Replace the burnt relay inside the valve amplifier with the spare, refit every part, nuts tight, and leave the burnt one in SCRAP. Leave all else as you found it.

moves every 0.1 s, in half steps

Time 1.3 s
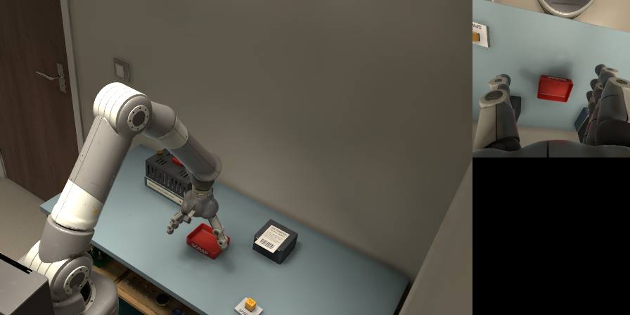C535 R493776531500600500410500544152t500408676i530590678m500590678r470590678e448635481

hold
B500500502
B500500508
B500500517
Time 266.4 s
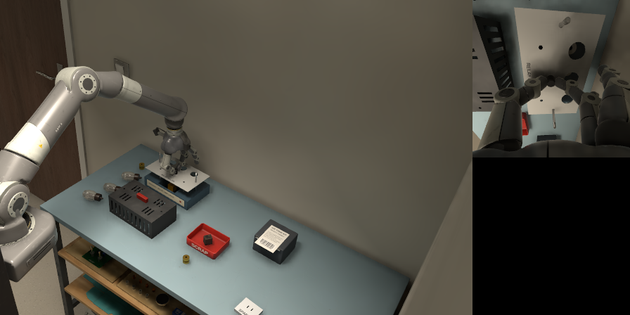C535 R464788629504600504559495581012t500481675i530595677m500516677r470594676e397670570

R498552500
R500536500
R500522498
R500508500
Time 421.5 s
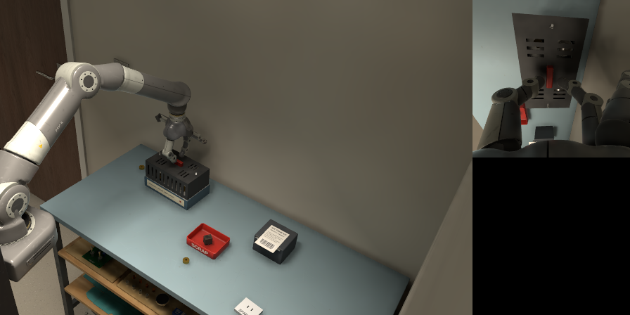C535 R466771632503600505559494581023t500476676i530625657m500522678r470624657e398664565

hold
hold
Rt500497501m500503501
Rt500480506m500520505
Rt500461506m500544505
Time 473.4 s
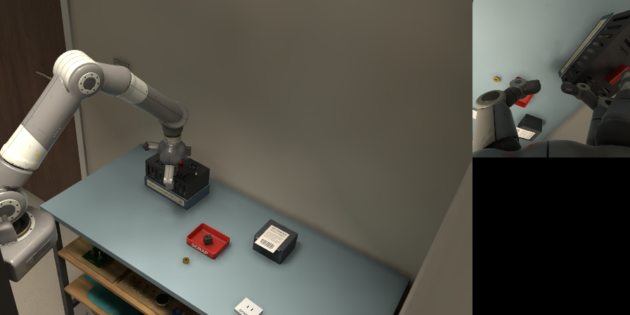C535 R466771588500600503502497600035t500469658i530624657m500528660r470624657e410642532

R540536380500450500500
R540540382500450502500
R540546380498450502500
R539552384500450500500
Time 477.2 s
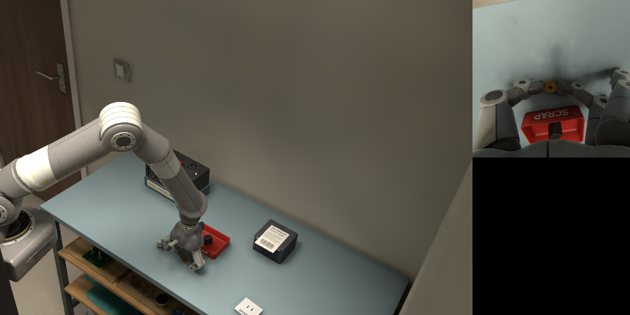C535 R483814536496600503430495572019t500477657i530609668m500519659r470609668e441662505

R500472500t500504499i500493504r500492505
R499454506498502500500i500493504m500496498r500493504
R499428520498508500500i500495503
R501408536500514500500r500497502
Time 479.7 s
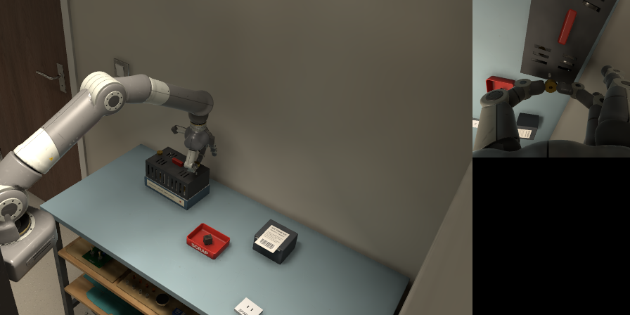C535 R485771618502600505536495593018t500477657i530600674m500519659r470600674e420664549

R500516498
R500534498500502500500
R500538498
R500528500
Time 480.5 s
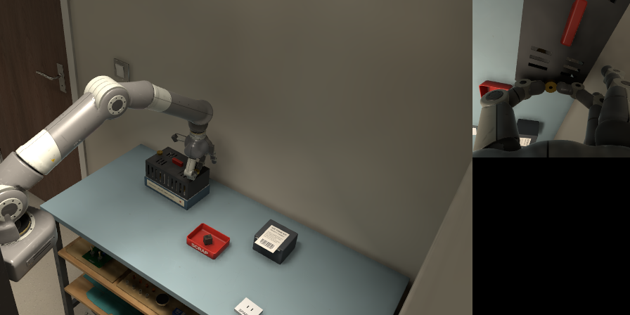C535 R486780618502600505536495593018t500477657i530600674m500519659r470600674e422668551

hold
R500502498m500494498
R500506498500504500500t500504499i500498501m500493497r500498501
R500506500500532500500i500497502r500496501
R500502500500564500500t500505499i500496502m500492497r500496502
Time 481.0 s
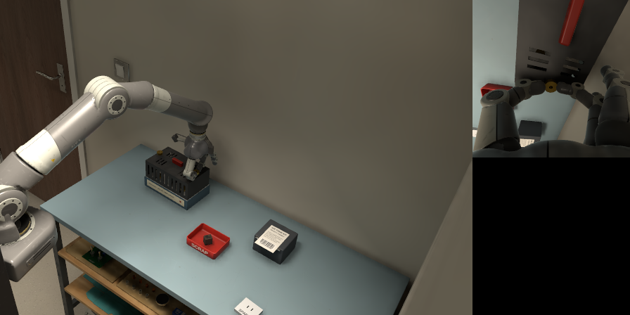C535 R486781618502600505546495589017t500478657i530598674m500519659r470598675e421668552

R500500498500586500500r500497501e484500516
R502500498500598500500i500498501
R502500498500604500500t500504498m500492496
R500500498500604500500
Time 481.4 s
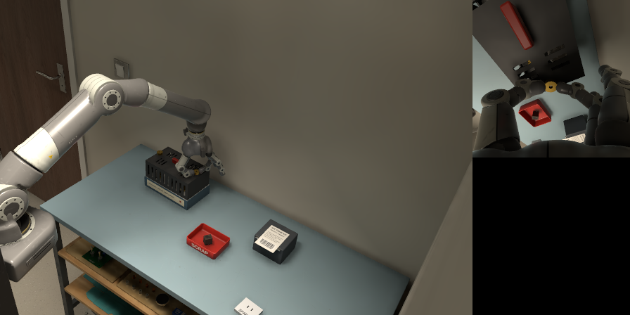C535 R486781617505600502593495537017t500478658i530596676m500518660r470595676e416669556

R500500498500606500500
R502500498500608500500
R502500498500608498500
R501500496500608498500
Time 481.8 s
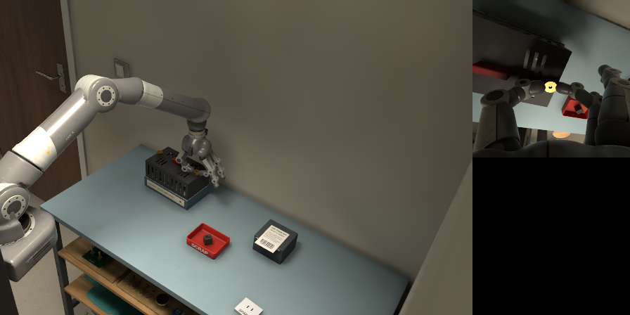C535 R486781617505600498590495457017t500477658i530595676m500518659r470595676e411672563

R501500496500610500500
R500500498500612500500
R500500498500614500500
R500500498500614500500
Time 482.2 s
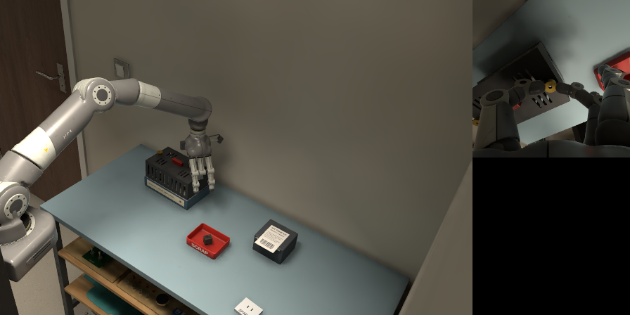C535 R485781617502600495526495404017t500477658i530595676m500518659r470595676e408677568

R500500498500614500500
R500500498500614500500
R500500498500606500500
R500500498500590500500
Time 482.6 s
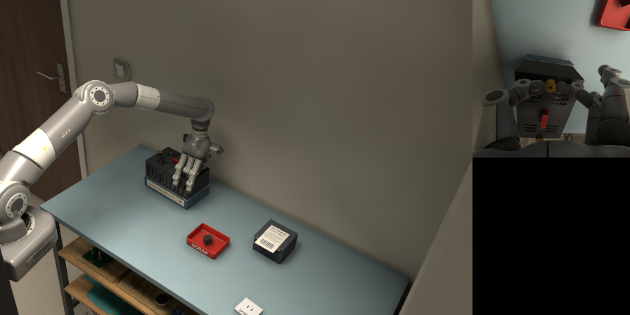C535 R485781617497600496444495417017t500477658i530595676m500518659r470595676e406682571

R500500498500564500500
R501500496500530500500
hold
hold
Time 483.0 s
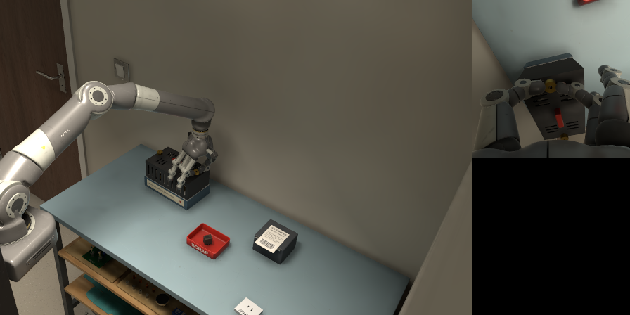C535 R485781617496600497422495438017t500477658i530595676m500518659r470595676e405684572

R501498496500496502500i500499500m500495498
R501498496500490502500t500502499m500498499
R501498496500464500500t500499500i500501500m500501500
R501498496500434500500t500498500i500501500m500502500
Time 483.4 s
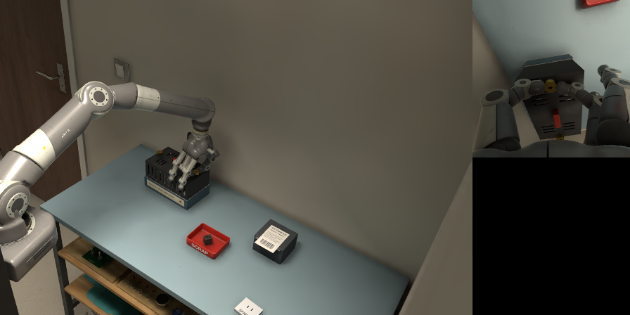C535 R485781617497600496430495428019t500477658i530595676m500519660r470595676e406683572

R500500498500408500500t500497500m500503500
R500500500500392500500t500496500m500504500
R498500502500384500500t500496500i500513493m500505500r500513493
R500500500502384500500i500517491r500520489
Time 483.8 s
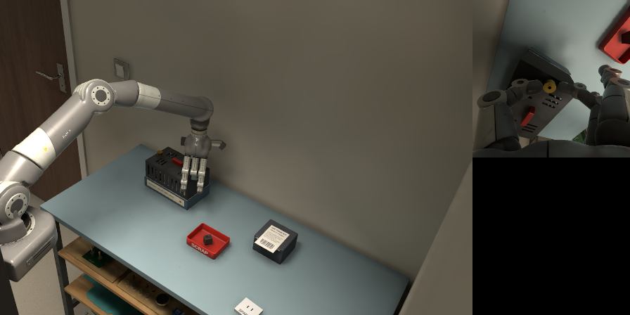C535 R485780617501600494501494400027t500472658i530598675m500523660r470598674e407679569

R502500500500386502500t500499500i500520487
R502498502500386500500t500501500i500513490r500514491
R500500502500388500500i500510492m500501500r500511491
R498500500500390500500i500508493r500508493
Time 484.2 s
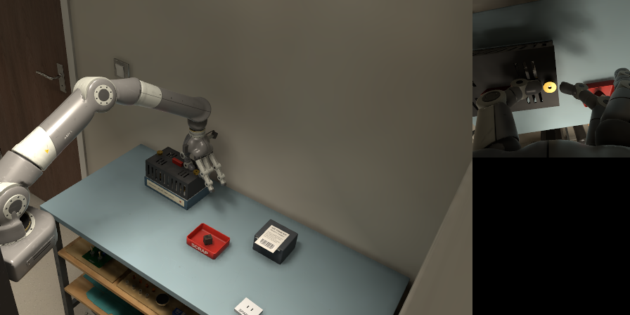C535 R486781617504600496577494437030t500472658i530619662m500525660r470619662e410674564

R500500500500392500500
R502500502500394500500i500503497r500503498
R500498502500394502500
R500498502500396502500
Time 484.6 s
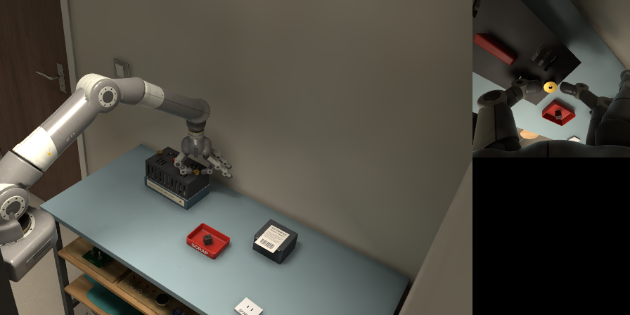C535 R486781617505600500599495515030t500472658i530624657m500526660r470625657e414670559

R500500502502398500500
R500500500502398500500
R498500500500402500500
R500500500500416500500
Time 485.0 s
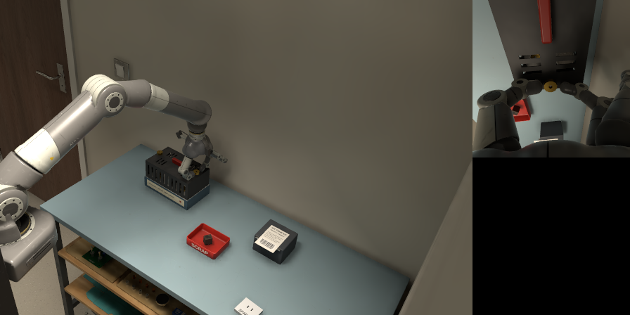C535 R486781618503600504560494580030t500472658i530624657m500526660r470624657e420668552

R500500500500440500500
R500500500500472500500
hold
hold
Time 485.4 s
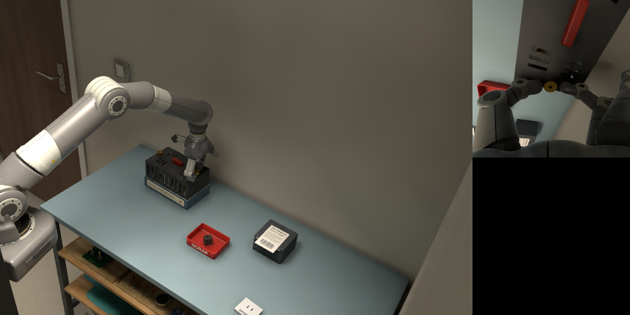C535 R486781618502600505535494593030t500472658i530624657m500526660r470624657e422668550

hold
Rt500505500m500495500
hold
Rm500495500
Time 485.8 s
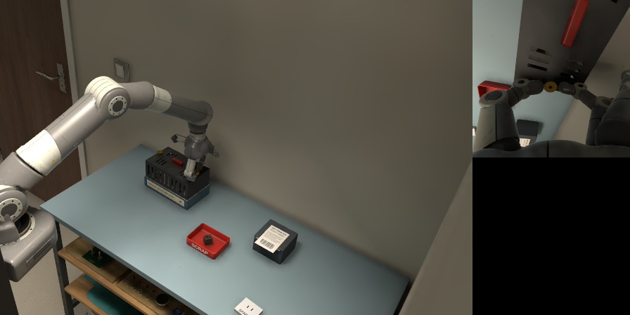C535 R486781618502600505536494593024t500475658i530624657m500522660r470624657e422668550

Rt500499500m500499500
Rt500500499i500498502m500498499r500499501
Rt500502498i500495504m500495497r500494505
R500500500500514500500i500492506r500491507
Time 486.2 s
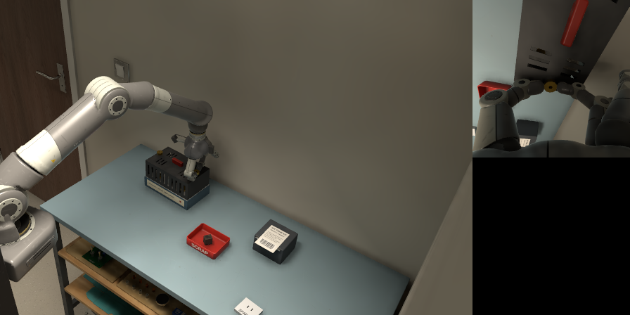C535 R486781618502600505537494593021t500476657i530621660m500520659r470621660e422668550

R500500500500544500500t500504499i500492506m500494498r500492506
R500498500500572500500t500504499i500492506r500492506
R500498500500592500500i500492505m500494498r500492505
R500500500500602500500i500492505r500492505
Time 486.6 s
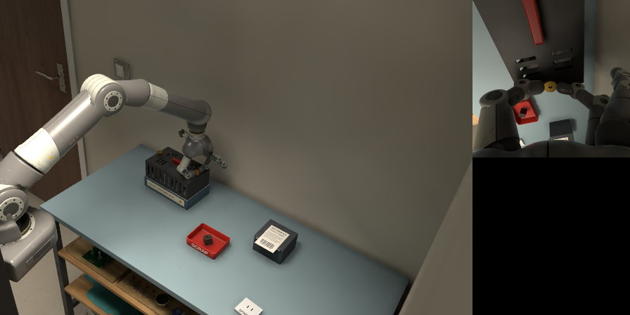C535 R486781618504600503582495556019t500476658i530611667m500519659r470610668e418668554

R500500500500604500500t500505498i500492505m500493497r500492505
R500500500500604500500r500492505
R500500500500606500500i500494504r500492505
R500500500500608500500i500494504m500494498r500492504
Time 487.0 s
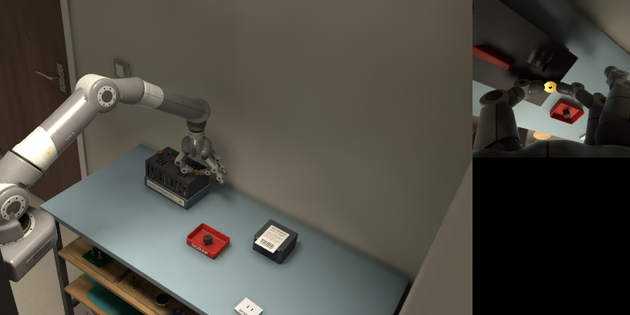C535 R486781617505600499598495479019t500476658i530603672m500519659r470601674e413671561

R500500500500608500500i500494504
R500500500500610500500i500493504
R500500500498612500500t500505498i500494503r500497501
R500500500498612500500
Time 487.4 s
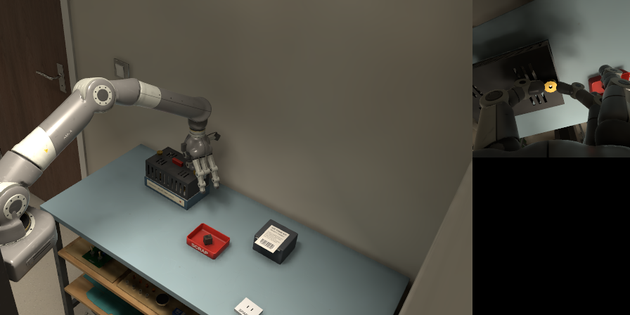C535 R485781617502600495548495412019t500476658i530596676m500519660r470595676e409676566

R500500500500614500500
R500500498500614500500
R500500498500614500500
R500500498500614500500
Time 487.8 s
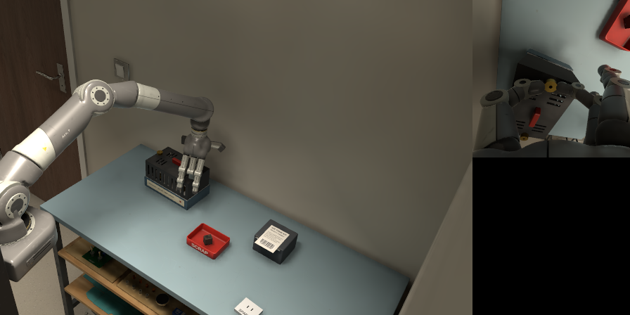C535 R485781617498600496463495407019t500477658i530595676m500519660r470595676e406681570

R500500498498600500500
R500500498498580500500
R500500498500548500500
R500500498500518500500
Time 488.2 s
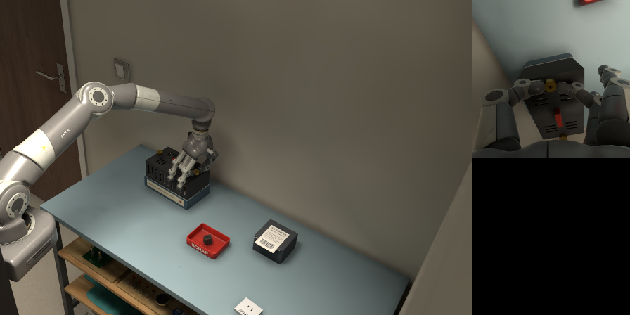C535 R485781617496600496423495437019t500477658i530595676m500519660r470595676e405685573

hold
hold
R500498498t500503499m500496498
R500498498502490500500t500501500m500499500
R502498498502464500500t500499500m500501500
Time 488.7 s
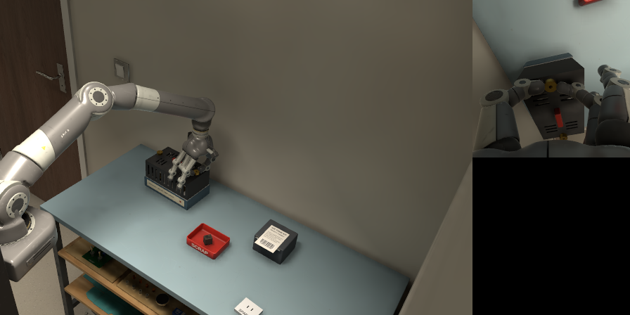C535 R485781617496600497424495435020t500476658i530595676m500519660r470595676e405684572

R502498498500436500500t500497500m500502500
R500498498500410500500t500496500m500504500
R500500500500392500500t500496500m500504500
R500500500500388500500t500498500i500512494m500504500r500512494
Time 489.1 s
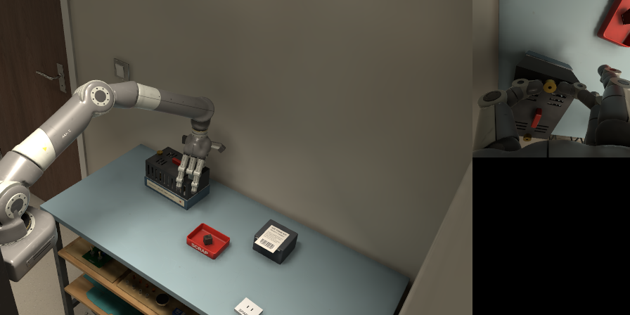C535 R485781617499600495479495402027t500473658i530595676m500523660r470595676e407681570

R502500500500386500500i500519489r500520489
R500500500500386500500i500523486r500520488
R500498502500386500500i500516489r500516489
R500498500500388500500i500510492r500511491
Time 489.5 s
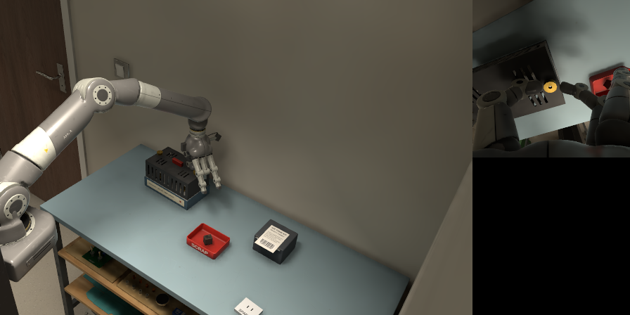C535 R486781617504600496562494422030t500472658i530619662m500525660r470616664e409675566

R500500500500392500500i500505495r500508494
R502500500500394500500
R500500502500392502500i500503497
R500500502500394502500i500503497
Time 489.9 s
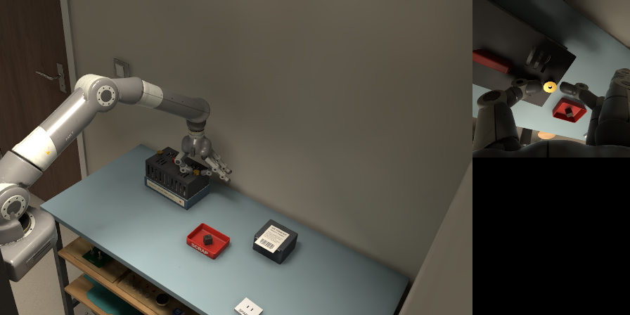C535 R486781617505600499600495494030t500472658i530619662m500525660r470624657e413671561

R500500500500396500500i500503497
R500500500502396500500i500503497
R500498500502396500500i500503497
R500500500500404500500
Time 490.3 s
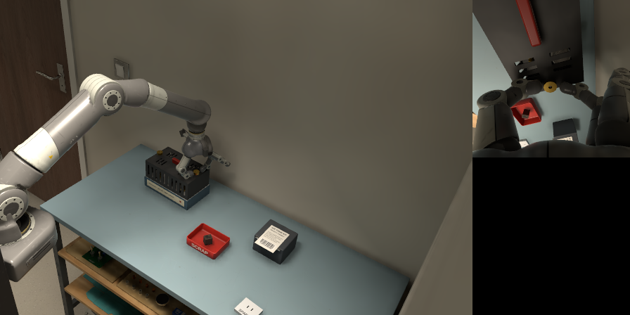C535 R486781618504600504573494568030t500472658i530616664m500525660r470624657e418668554

R500500500500416500500i500505496
R500500500500438500500i500506495
R500500500500472500500
Ri500505496
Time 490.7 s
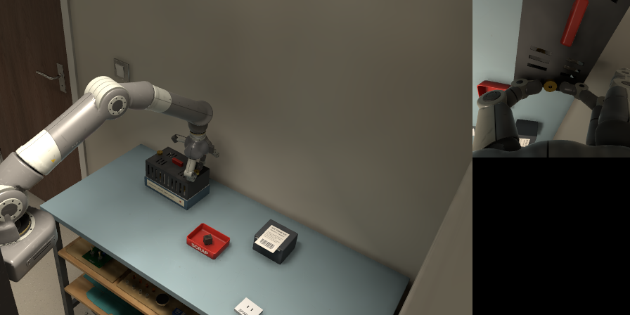C535 R486781618502600505535494593030t500472658i530618663m500525660r470624657e422668551

Ri500505496
Ri500505496
Rt500505500i500503497m500495500
hold
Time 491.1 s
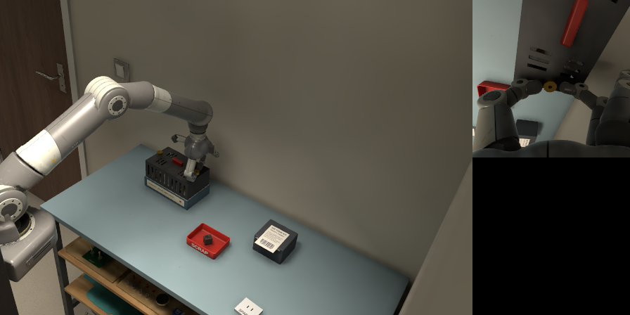C535 R486781618502600505536494593028t500473658i530623658m500524660r470624657e422668551

Rt500505500m500495500
Rt500499500m500499500
Rt500500499i500499501m500498499r500499501
Rt500502498i500493506m500496497r500495504
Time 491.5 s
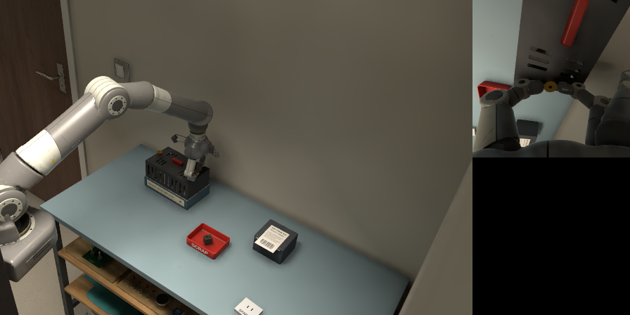C535 R486781618502600505536494593022t500475658i530624657m500520660r470624657e422668551

Rt500504498m500494497r500493506
Rt500503498i500492506r500492506
R500498500500514500500t500505498i500492506m500494498r500492506
R500498500500544500500i500492506r500492506
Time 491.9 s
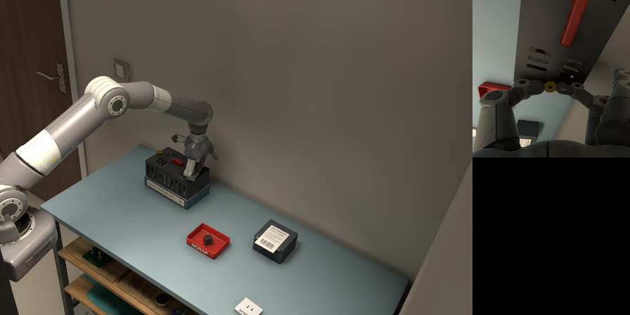C535 R486781618502600505540494592018t500476657i530615665m500518658r470615665e422668551

R500500500500572500500i500492505m500494498r500492505
R500500500500592500500i500492505m500494498r500492505
R498500500500602500500t500505498i500492505r500492505e479504523
R498500500500604500500i500492505r500492505
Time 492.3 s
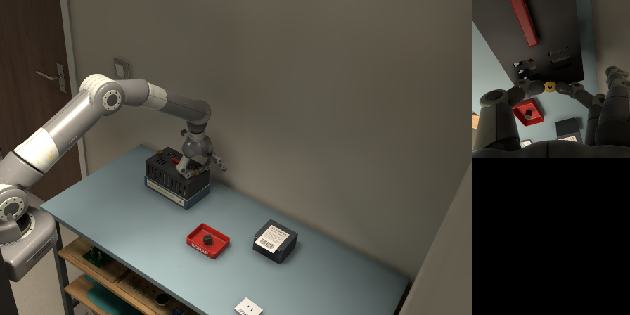C535 R486781618505600503588494548018t500477657i530605671m500518659r470606671e417668556

R500500498500604500500i500493504m500493498r500493504
R500500500500606500500
R500500500500608500500
R500500500500610500500
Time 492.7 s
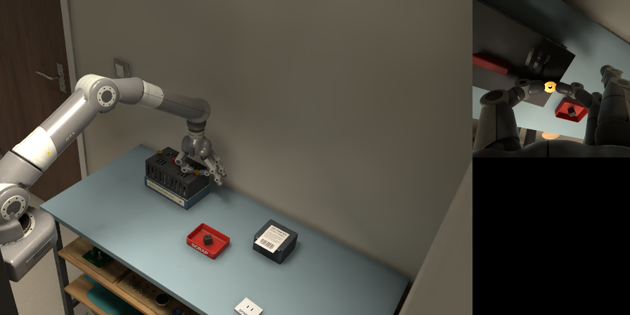C535 R486781617505600499595495469017t500477657i530599675m500517659r470599675e412671562

R500500500500610500500i500498500r500498501
R500500500500610500500
R500500500500612500500i500498501
R500500500500614500500
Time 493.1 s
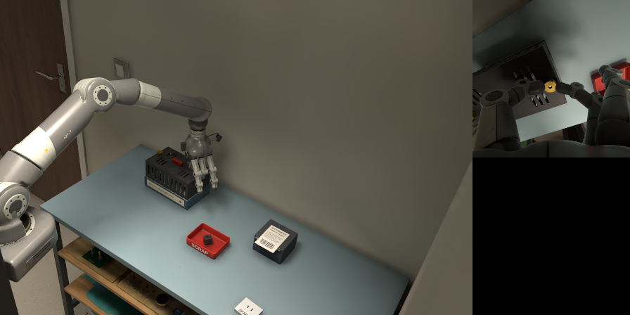C535 R485781617502600496538495408017t500477658i530597675m500517660r470598676e408677567

R500500500500614500500
R500500500500614500500
R500500500500614500500
R500502500500600500500t500504499i500499500m500494497r500499500
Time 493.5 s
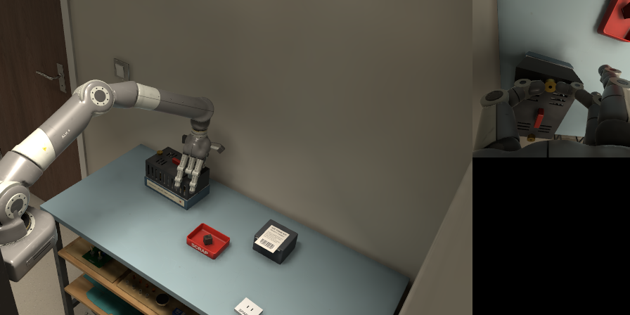C535 R485781617498600496453495412017t500477657i530596676m500518660r470597676e406682571

R500500500500580500500
R500500500500550500500i500499500r500499500
Rr500498500
Rm500495497
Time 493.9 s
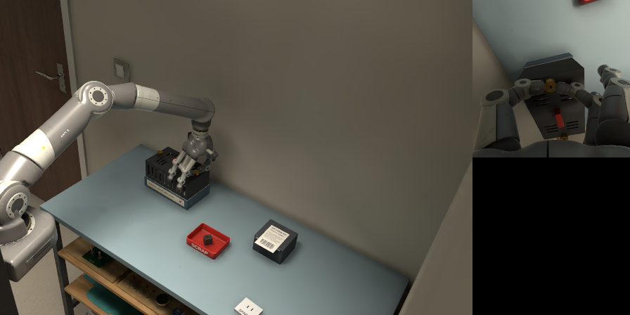C535 R485781617496600497422495437017t500477658i530594676m500518660r470595676e405684572

hold
Rt500503499m500495498
Rt500501499m500498499
R500498500500496502500t500499500m500500501
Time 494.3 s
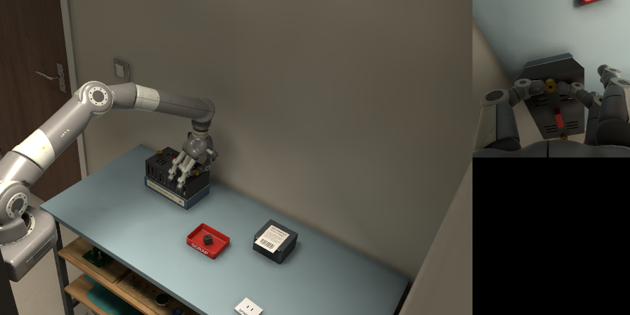C535 R485781617496600497423495436018t500477658i530594676m500518660r470594676e405684572

R500498500500470502500t500498500m500502500
R502500498500440500500t500497500m500503500
R500500498500414500500t500496500m500504500
R500500500500396500500t500495500i500513494m500506500r500512494
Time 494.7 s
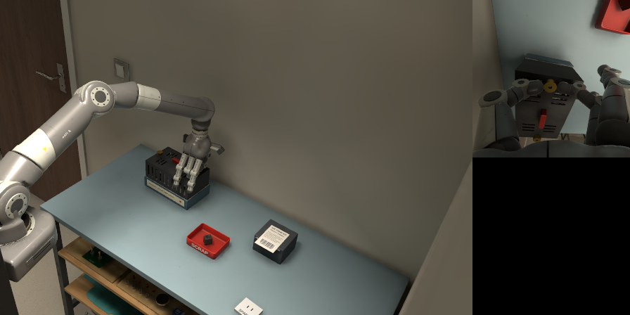C535 R485781617498600495465495407026t500473658i530595676m500522660r470595676e407682571

R500500500500388500500t500497500i500517491m500504500r500520489
R502498500500386500500t500499500i500520487
R500500500500386500500i500517488r500517489
R500500500500386500500i500513490r500512491
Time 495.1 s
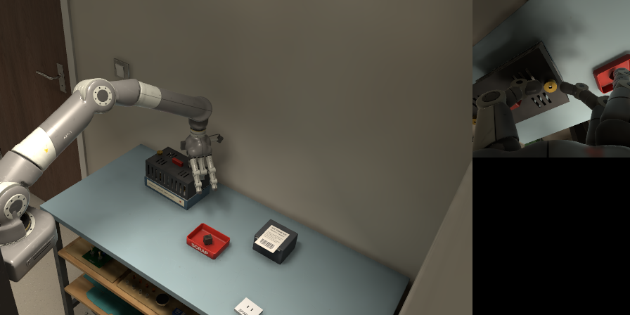C535 R486781617503600495549494413031t500472658i530619662m500525660r470619662e408677567

R500500500500388500500i500508494r500508493
R500498500500392500500r500503497
R502500500500392500500i500503497r500503497
R500500502500392500500r500503497
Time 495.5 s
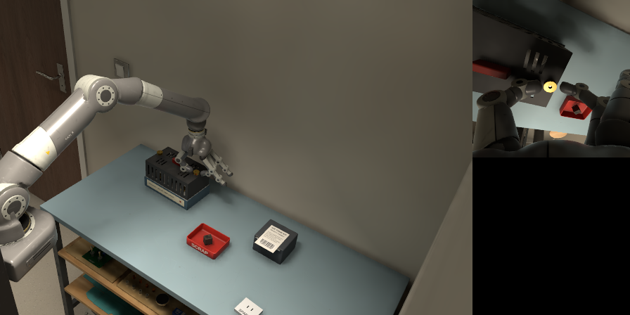C535 R486781617506600499598494480031t500472658i530624658m500525660r470619662e412672562

R500500502500394502500i500501499r500503497
R500500500500396502500r500503497
R500500500502398500500r500503497
R500498500502398500500r500503497
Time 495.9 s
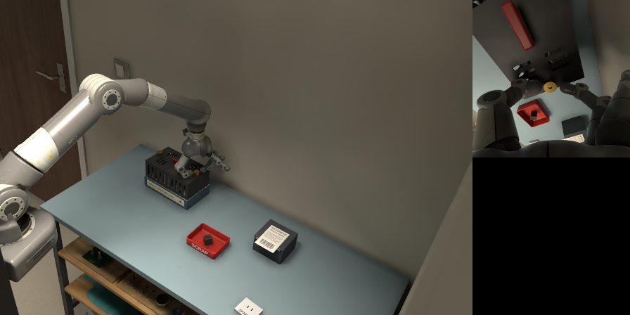C535 R486781618505600503582494557031t500472658i530625657m500525660r470617664e417668556

R500500500500400500500
R500500500500412500500r500505496
R498500500500434502500
R498500500500466500500
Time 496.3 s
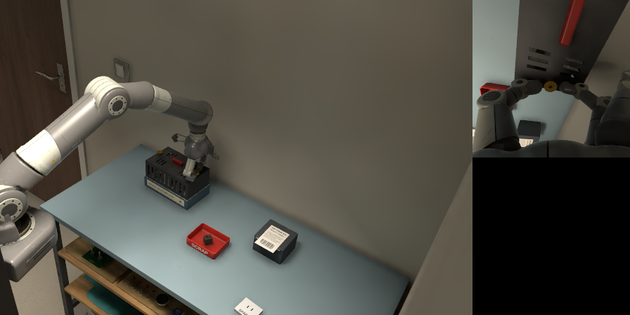C535 R485781618502600505537495593031t500472658i530625657m500525660r470619662e422668551

R500502500500490500500r500505496
R500500500r500505496
hold
Rt500505500m500495500
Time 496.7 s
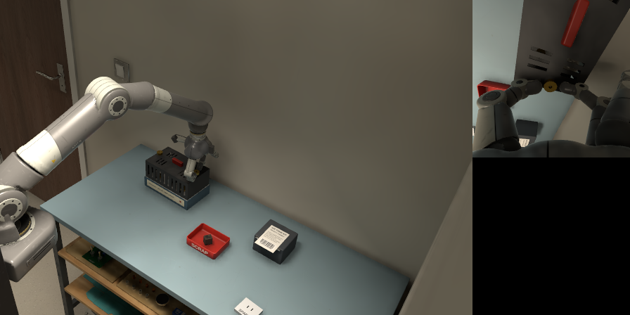C535 R486781618502600505535495593030t500472658i530625657m500525660r470623659e422668551

hold
Rt500505500m500495500
Rm500496500
Rt500499500i500499501m500498499r500501499
Rt500501498i500494505m500496497r500498501
